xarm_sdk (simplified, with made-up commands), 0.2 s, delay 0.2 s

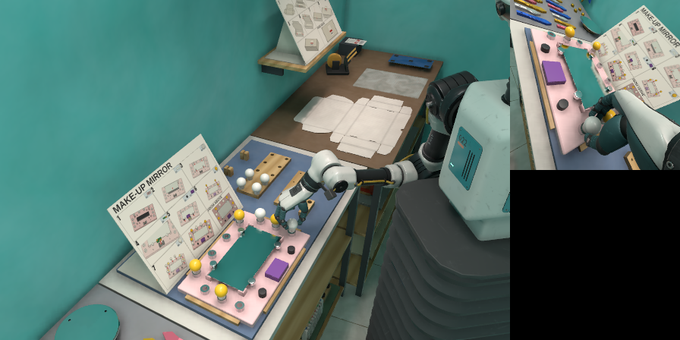R 363 -296 86, -1 1 -100, 100 5 -1, 28, tips 14 24 124, 24 67 125, 6 67 125, -10 42 56, -22 41 51. Base. Camera 574 660 1024, -8 -80 -60, -99 13 -3
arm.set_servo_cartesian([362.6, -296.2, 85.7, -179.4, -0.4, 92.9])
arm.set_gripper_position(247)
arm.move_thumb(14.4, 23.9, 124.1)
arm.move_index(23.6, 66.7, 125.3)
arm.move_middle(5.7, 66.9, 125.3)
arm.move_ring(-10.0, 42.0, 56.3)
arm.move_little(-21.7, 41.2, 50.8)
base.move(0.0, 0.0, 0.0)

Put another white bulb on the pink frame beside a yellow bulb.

arm.set_servo_cartesian([362.0, -296.3, 81.2, -179.3, -0.4, 92.8])
arm.set_gripper_position(114)
arm.move_thumb(14.6, 34.4, 122.0)
arm.move_index(23.2, 61.7, 123.9)
arm.move_middle(5.6, 61.9, 123.7)
arm.move_ring(-10.5, 41.4, 56.9)
arm.move_little(-21.3, 41.3, 50.7)
base.move(0.0, -0.1, 0.0)
